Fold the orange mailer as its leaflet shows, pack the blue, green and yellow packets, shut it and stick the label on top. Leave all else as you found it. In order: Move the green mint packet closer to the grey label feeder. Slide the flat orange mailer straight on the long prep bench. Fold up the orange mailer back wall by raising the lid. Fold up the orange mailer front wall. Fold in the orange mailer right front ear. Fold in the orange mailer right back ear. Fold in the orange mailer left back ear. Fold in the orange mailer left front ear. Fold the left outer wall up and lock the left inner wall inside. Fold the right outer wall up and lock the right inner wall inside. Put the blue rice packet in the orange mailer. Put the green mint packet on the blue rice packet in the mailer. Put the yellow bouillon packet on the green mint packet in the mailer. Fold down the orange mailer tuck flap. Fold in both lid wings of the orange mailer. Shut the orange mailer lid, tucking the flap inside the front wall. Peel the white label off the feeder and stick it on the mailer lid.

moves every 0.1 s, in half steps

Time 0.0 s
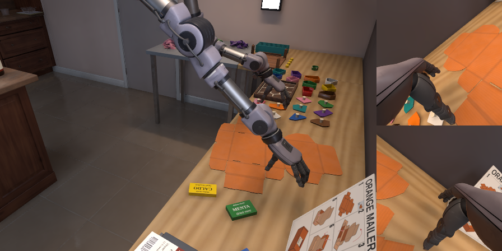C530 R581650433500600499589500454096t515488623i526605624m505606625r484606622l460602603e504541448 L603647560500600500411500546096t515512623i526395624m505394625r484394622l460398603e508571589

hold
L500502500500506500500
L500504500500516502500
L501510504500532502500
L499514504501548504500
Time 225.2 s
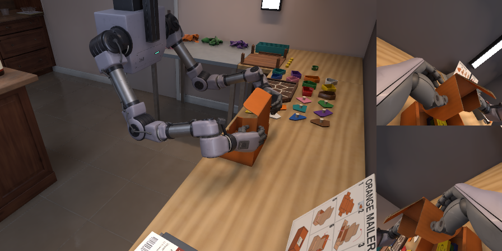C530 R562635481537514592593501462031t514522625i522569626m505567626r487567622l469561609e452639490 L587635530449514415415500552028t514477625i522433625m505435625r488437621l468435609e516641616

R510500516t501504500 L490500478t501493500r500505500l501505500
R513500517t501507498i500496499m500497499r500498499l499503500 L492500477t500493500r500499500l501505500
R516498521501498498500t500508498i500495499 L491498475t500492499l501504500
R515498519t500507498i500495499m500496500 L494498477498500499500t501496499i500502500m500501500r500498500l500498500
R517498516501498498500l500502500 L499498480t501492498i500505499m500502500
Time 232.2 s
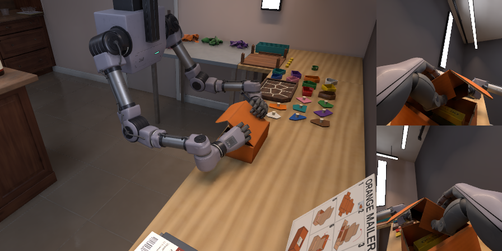C530 R549647498537529588573432492035t515522624i523572625m505572625r487572621l466574609e445644494 L569647533447529420453568556037t515479624i523428625m505426625r487424621l467428610e513643620

Rt501484499i501510500m500515499r499513500l498509500 Lt502517499i501489500r499494500l497488499
Rt500493500i500503500m500506500r499514499l499505500 Li501492500m500498500r500499501l499495500
Rt500501501m500498501r499507499l500501500 Lt500499501l500501500
Rm500501501r500498500l501497500 Lt499492501i500503500r500503500l501506500
Rt500509500i500497500m500501500r501491501l501496500 Lt500484500i499508499m500504499r501506500l501506500
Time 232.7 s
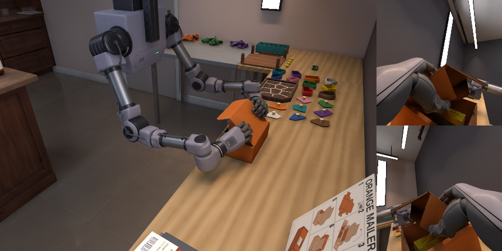C530 R550647498537529588573432492052t516514625i523579625m505581625r486583621l465579609e445644494 L569647533447529421453568556051t515487624i523420625m505421625r486421622l466423609e513643620

Rm500501500 Lt500481498i499511499m500506499r500503499
Ri500495500m500498500r501494500l501498500 L500500500t501485498i499510499m500507499r500504499
R499498498t500505499m500497500r500496500l501497500 L501500502t501492499m500505500l500502500
R499498496t500505500i500497500m500497500r500496500 L503498503t500498500m500504500r500501500l501505500
R500496494t500505500i500497500m500497500l501497500 L505498505t500501501i500504500l501506500
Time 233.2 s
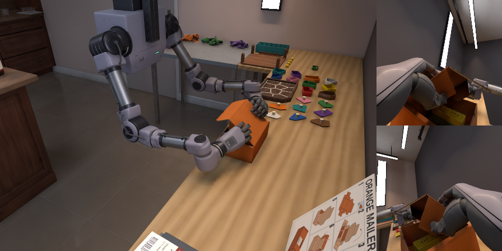C530 R549647497537529588573432492040t515522624i523574625m505579625r487574622l466574609e445644494 L569647533447529421453568556031t516473623i523428625m505427625r487425621l467429609e513643620

R499496490t500505500i500497500m500497500r500497500 L508496508t499502501i500502500l501505500
R498492484t500503500m500497500r500499500l501497500 L511494511t500502500m500502500
R497492480l501497500 L517490516t500501500i500502500m500502500
R496490476i500498500m500498500l501497500 L519490518t500501500i500501500l500502500
R494490470t500499500l501497500 L523490523i500502500
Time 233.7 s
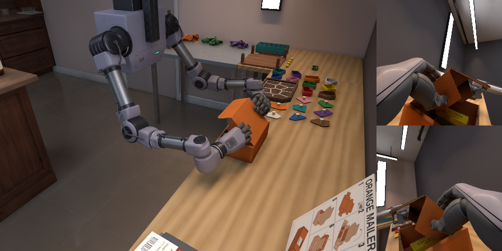C530 R549645492537529588573432492034t515525624i523572625m505575625r487573622l467570609e445643491 L573645537447529421453568556032t515476624i523429625m505429625r487425621l468433609e516641622

R490488463 L524490527t500501500
R485488452t500493500i500505500m500501500r500503500l498507500 L530488536i500501500
R481488445t500492500i501507500m500503500r500505500l498510500 L537488546r500499500
R477490438 L540488556t500505500i500495500m500496500l498490500
R472492435 L539492560t500507500i501492500m500493500r500497500l498489500
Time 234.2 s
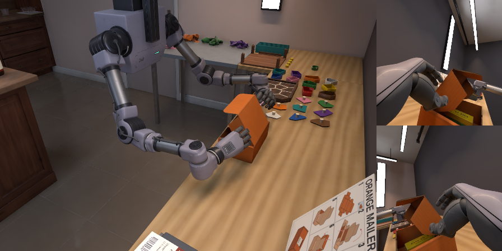C530 R544642479537529588573432492046t515517624i523578625m505578625r487577622l465578609e443639482 L581642548447529420453568556037t515479624i523427625m505427625r487424621l467429609e522637628

R475496443 L533496553i501493500l498490500
R481498458 L523498539i500497500
R488500476 L512500522
hold
L501500502
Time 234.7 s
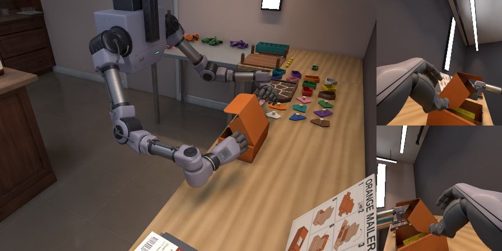C530 R541641471537529588573432492046t515517624i523578625m505578625r486578622l465578609e441635475 L585641555447529420453568556047t515484624i523422625m505422625r486422621l465422609e526633632

hold
hold
R500490506 L499492496
R495476514498498499500 L497478490501500498500
R490452532493498496500 L497454480505502495500
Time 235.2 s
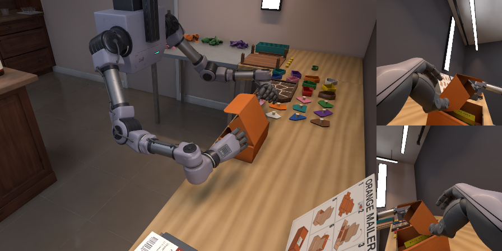C530 R540638473536530588572431493046t515517624i523578625m505578625r486578622l465578609e440636476 L585639554447530421454568557047t515484624i523422625m505422625r486422621l465422609e526633632

R481426553486500493500 L497430466508506490500
R472414576481500492500 L495414452509508487500
R468418589479498489500 L492410440512508484500
R463434603476496488500 L491420428515510479500
R460454616473496484500 L490434414516512475500
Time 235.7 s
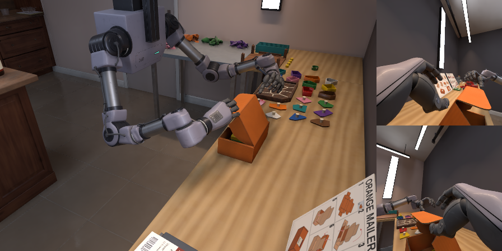C530 R533620494538543582567426508046t515516624i523578625m505578625r486578622l465578609e429642481 L584619540446546429468567567047t515484624i523422625m505422625r486422621l465422609e530630623

R457482621473498484500 L487462404518514475500
R457510619473498484500 L487492402520514474500
R457538613474498486500 L486524408520514474500
R462560605476496488500 L488550414518512475500
R466576592479496489500 L489570428515510479500
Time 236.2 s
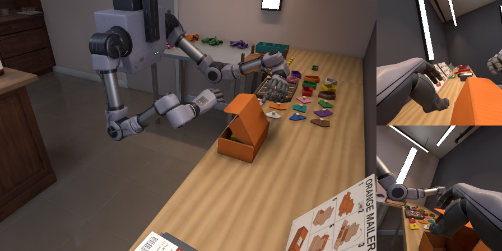C530 R523628523544555571557422526046t515516624i523578625m505578625r486578622l465578609e423653509 L581623517451567445491559580047t515484624i523422625m505422625r486422621l465422609e533621598

R471586578481498491500 L491578442512508482500
R478580559486498493500 L493572458509506487500
R487558538491498496500 L497552474506502492500
R494532518 L500528485503500495500
R499512504
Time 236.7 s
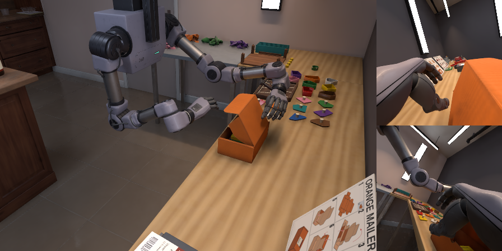C530 R519643534546560566553422534046t515516624i523578625m505578625r486578622l465578609e419654532 L580637509455574450499555583047t515484624i523422625m505422625r486422621l465422609e532617588

L500502500
R500500500
hold
L499502502
R500500500 L493506506
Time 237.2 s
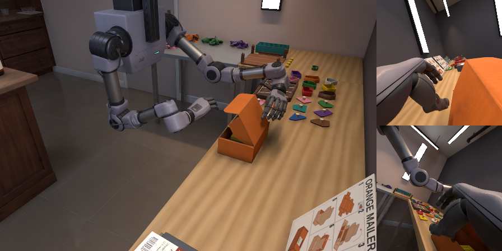C530 R519643534546560566553422534046t515516624i523578625m505578625r486578622l465578609e419654532 L579637509455574450499555583047t515484624i523422625m505422625r486422621l465422609e532618589

L486510510
L481514513499500498500
L477516514499500496500
R504500499 L476514512498500492500
R511502495 L478514510498500492500t500501501
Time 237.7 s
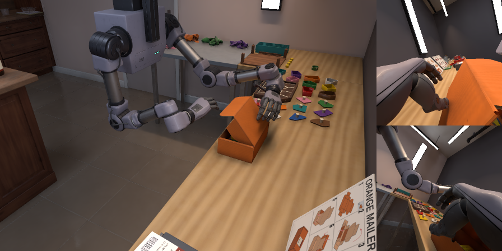C530 R519643534545560566553422534046t515516624i523578625m505578625r486578622l465578609e419654532 L575640512458576450501556583046t515483624i523422625m505422625r486422621l465422609e526625591

R524504489 L480514509497498490500
R533510483 L483512507498498492500t500502501
R539516482 L485512506498500494500
R537522482 L490510503499500496500t501503500
R531528484 L494506502
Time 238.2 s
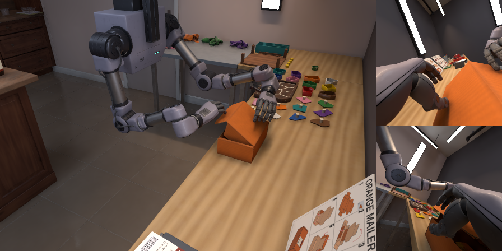C530 R528647530545560566553422534046t515516624i523578625m505578625r486578622l465579609e426654527 L572643514463577448504557582045t515482624i523422625m505422625r486422621l465422609e521631593

R523532486 L496504501t501504500
R520530489
R520524491 L498504501
R518520491 L496504501500500500500t502504500
R514518492 L497504503499500498500
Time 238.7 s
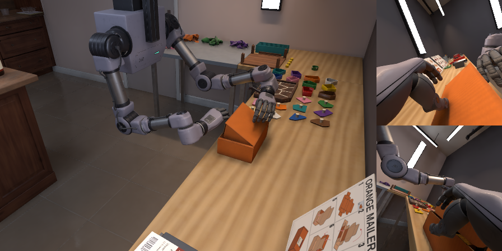C530 R532653527546560566553422534046t515516624i523578625m505578625r486578622l465578609e430654524 L571643514464577448504557582046t515483624i523422625m505422625r486422621l465422609e521631593

R507518496 L495506503499500496500
R503516497 L495508503t502504501
R502516499 L492508502499498496500t502505501
R501514502 L492508502
R497512503 L492510502499500496500t502506501
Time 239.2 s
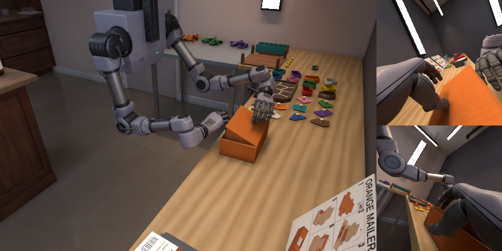C530 R533657527546560566553422534046t515516624i523578625m505578625r486578622l466577609e430654523 L570645515467578447505557582045t514483624i523422625m505422625r486422621l465422609e519633594

R495510505 L492512502499500496500
R493510506l499503500 L492512502
R484506508 L492514502499498498500t502507500
R471500514l499504500 L492514502499500496500t502508500
R458492513 L490516503499500496500t502508500
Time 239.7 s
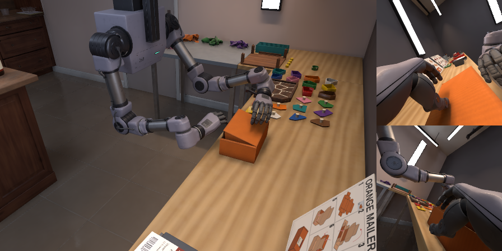C530 R529658529546560566553422534047t515516624i523578625m505578625r486578622l465580609e426654525 L569647515470579447508558581046t516484624i523422625m505422625r486422621l465422609e517635595

R452484506l500499500 L491514504499498496500
R452476492 L493514504499498496500t501507500
R457472478 L494514502498498494500
R461470471 L494514500498500494500
R463468470 L494514502498500494500t500504500
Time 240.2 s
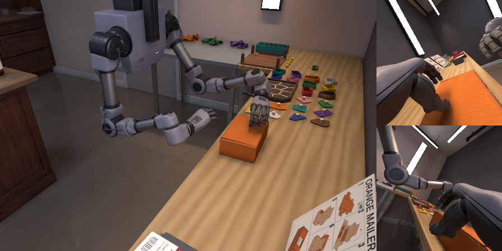C530 R518652525546560566553422534047t515516624i523578625m505578625r486578622l465579609e414654519 L568650515474580446510558581049t516487624i523422625m505422625r486422621l465422609e514637596

R462470473 L497512503
R464472472 L496514501499498498500t499503501
R471476477 L498504501499498498500t499503501
R479484485 L498492501499500498500
R488492493 L499474511
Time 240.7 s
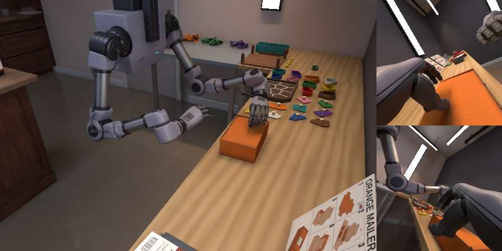C530 R510646519545560566553422534047t515516624i523578625m505578625r486578622l465579609e404652506 L567650516476580445510558581050t515488625i523422625m505422625r486422621l465422609e513638596

L502452531t499501500
L507446558t500497499
L509450580t500496499
L507464581
L504476561
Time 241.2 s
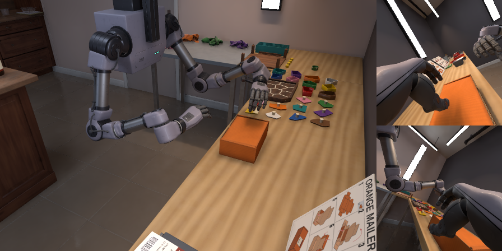C530 R510646519545560566553422534047t515516624i523578625m505578625r486578622l465579609e403651505 L569638532476580445510558581047t515485624i523422625m505422625r486422621l465422609e516640608

L502486532
L501494512
hold
hold
R501500498
R504502484499502498500r500498500l501497500
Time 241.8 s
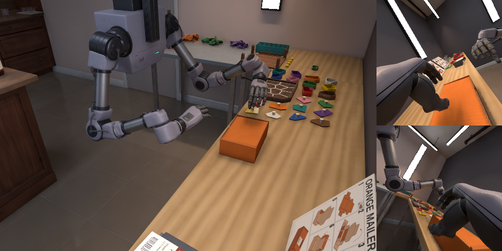C530 R510646519545560566553422534047t515516624i523578625m505578625r486578622l465579609e403651505 L569637535476580445510558580047t515484624i523422625m505422625r486422621l465422609e517640613

R507508465501506498500t500505500i500498500m500499500
R510516435503510495500t500501500i500499500r500499500l500499500
R515522409504514493500t500502500i500499500r500499500l500499500 L499500498
R521524391504518493500t500507499i500496500m500497500
R523526384506518492500t500499500i500499500m500501500
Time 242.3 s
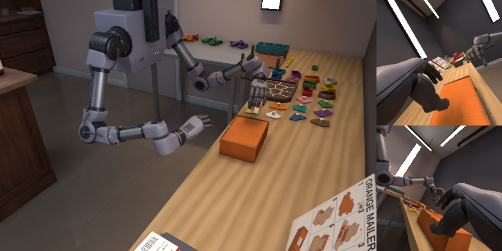C530 R514649501554556563552419527041t515520624i523576625m505576625r487576622l466576609e401646490 L569637535476580445510559580047t515484624i523422625m505422625r486422621l465422609e517640613

R522526389506518492500t500505500i500497500m500499500
R521524399504516493500t500496501i500501500
R516518426503514495500
R509512454501508498500i500501500
R503506481501504498500t500499500
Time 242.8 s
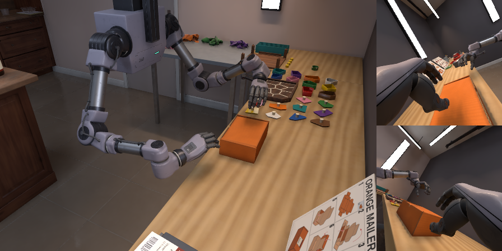C530 R519654479564550558550415517042t515519625i523575625m505576625r487576622l466576609e405641479 L569637535476580445510559580047t515484624i523422625m505422625r486422621l465422609e517640613

hold
hold
hold
R500502500 B502498497
B507493486
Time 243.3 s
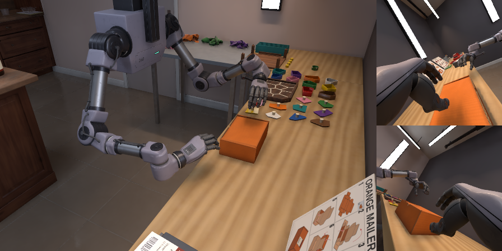C530 R518655477565549557550415516042t515519625i523575625m505576625r487576622l466576609e406641479 L569637534476580445511558580047t515484624i523422625m505422625r486422621l465422609e517640612

B515486471
B523478455
R502496491498500501500 B529471442
R501498496 B534466432
B537463426
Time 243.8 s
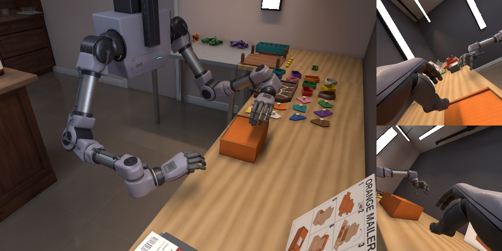C530 R503655445575550544552415507042t515519625i523575625m505576625r487576622l466576609e394641469 L563637491466580451526559577047t515484624i523422625m505422625r486422621l465422609e526640582

B538461424
B537461424
B535463427
B532467434
B528472444
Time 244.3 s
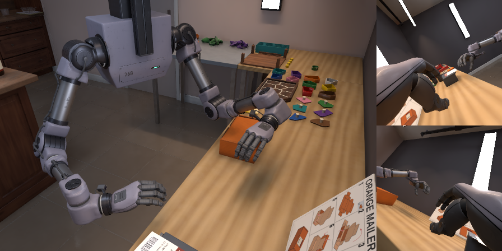C530 R473654407583550524553415494042t515519625i523575625m505576625r487576622l466576609e373641458 L543637436454580461544558568047t515484624i523422625m505422625r486422621l465422609e530640533

B521479458
B513488474
B505496489
hold
hold
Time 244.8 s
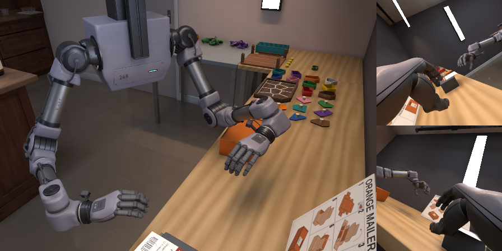C530 R464655399585550518552415490042t515519625i523575625m505576625r487576622l466576609e366641455 L536637424452580464549558565047t515484624i523422625m505422625r486422621l465422609e528640517

hold
hold
hold
hold
R495504483500502497500
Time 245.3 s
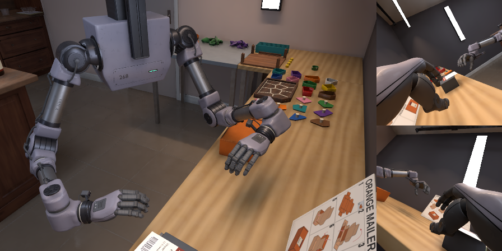C530 R464655399585550518552415490042t515519625i523575625m505576625r487576622l466576609e366641455 L535637424452580464548558565047t515484624i523422625m505422625r486422621l465422609e528640517

R488510462500506497500
R481516432500512494500
R477520416502514493500
R479518426502512493500
R485514447500510494500
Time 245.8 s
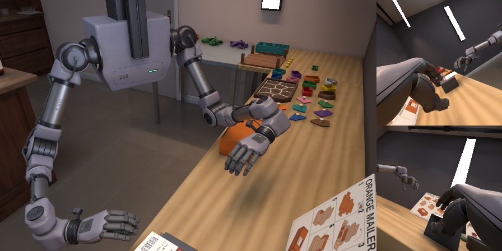C530 R459658382589545510546412485042t515519625i523575625m505575625r487576622l466576609e370639447 L535637424452580464548559565047t515484624i523422625m505422625r486422621l465422609e528640517

R493508476
R499504493
hold
hold
R504500496t500504500i500497500m500497500r500496500l501497500
R511500492t500505500i500495500m500495500r500495500l501496500
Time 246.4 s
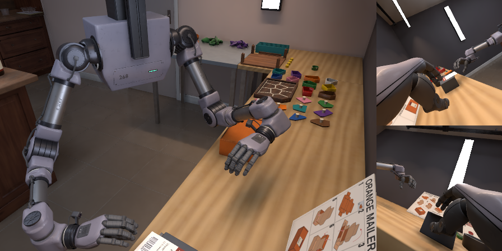C530 R459659379589544509545412485039t515520625i523574625m505574625r487574622l466574609e372638446 L535637424452580464548559565047t515484624i523422625m505422625r486422621l465422609e528640517

R523500486t500505500r500495500l501496500
R531500481t500505500i500495500m500495500r500495500l501496500
R537498478t500504500i500495500m500495500r500495500l501495500
R536500477t500505500i500495500m500495500r500495500l501495500
R534500478t500505500i500495500m500495500r500495500l501495500
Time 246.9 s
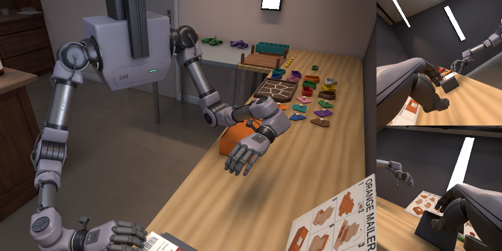C530 R467659374589544509545412485023t515528625i522566625m505566625r488566622l468567610e381639442 L535637424452580464548558565047t515484624i523422625m505422625r486422621l465422609e528640517

R530500479t500505500i500495500m500495500r500495500l501495500
R521500485t500505500i500495500m500495500r500495500l501494500
R511500492t500505500i500495500m500495500r500495500l501495500
R506500497t500505500i500495500m500495500r500495500l501494500
Rt500505500i500495500m500495500r500495500l501494500
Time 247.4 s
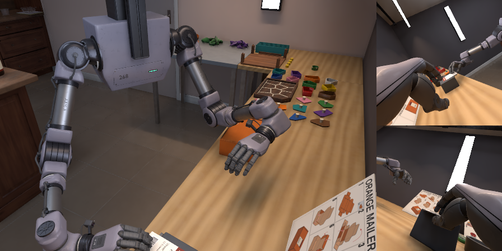C530 R472659372589544509545412485008t515535625i521558625m505558625r488559622l470558610e387638439 L535637424452580464548559565047t515484624i523422625m505422625r486422621l465422609e528640517

R500500500t500505500i499495500m500495500r500500499l501494500
Rt500505500i499495500m500495500r500501500l501495500
Rt500502500i499494500m500500499
Rt500504498i500498499m500498498l501497500
Rt500508497i500497498m500496498r500498499l500498499
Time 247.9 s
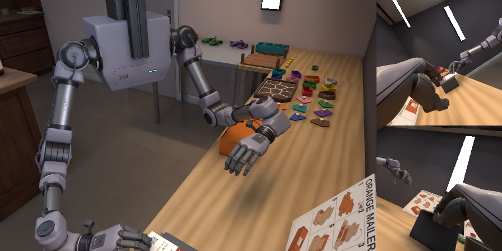C530 R471659372589544509545412485002t516539624i521554626m505557625r488559622l471553610e387638439 L535637424452580464548559565047t515484624i523422625m505422625r486422621l465422609e528640517

Rt500509497l500498499
Ri500496498m500496499l500498499
Rt500506498i500495498l500499500
Rm500495498
hold
Rl500498500
R497498503503502503500
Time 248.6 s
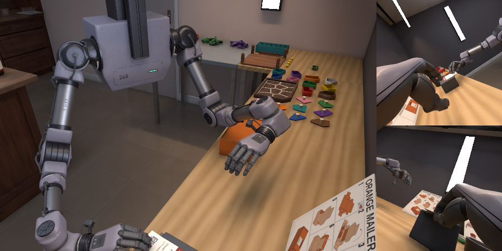C530 R472659372589544509545412485000t515541624i521554625m505556625r488558621l471552610e387638439 L535637424452580464548559565047t515484624i523422625m505422625r486422621l465422609e528640517

R493488504504502504500l500498499
R484470510507502504500
R473450515507500504500t502506498m500497499
R461432521506500503500t502504499i500497499m500499500r500501500l500501500
R461418523504502501500t502503499
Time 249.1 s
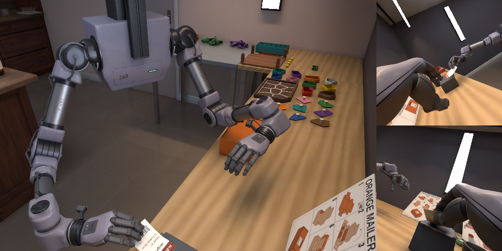C530 R466647375588547510548415480000t515541624i521553625m505554625r488558621l471551609e377638442 L535637424452580464548559565047t515484624i523422625m505422625r486422621l465422609e528640517

R461410526506502500500
R464410526l500501500
R469410522t501505499m500498499
R474414517t501506498
R483438511i500496499l500501500
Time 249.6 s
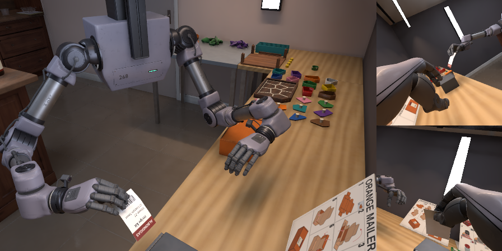C530 R458625380588547510548415478000t515542624i521553625m505554625r488558621l471552609e356628443 L535637424452580464548559565047t515484624i523422625m505422625r486422621l465422609e528640517

R489458508t501504499
R496482504t501503499i500496499r500501500
Ri500497499l500501500
hold
hold
hold
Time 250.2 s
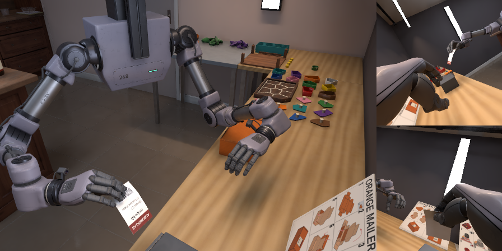C530 R457622381588547510548415478000t515541624i521553625m505554625r488559621l471553609e352624442 L535637424452580464548558565047t515484624i523422625m505422625r486422621l465422609e528640517

Lt515492501i501489500m500496501r500499501
Rr500501500l500501500 Lt540473494i503467495m500477503r499489501l499496499
Lt552451478i506447481m500453497r497469499l497484496
Lt537436461i505453477m500438482r495452489l494473490
Lt500435456i503472482m500455480r495453481l492466481
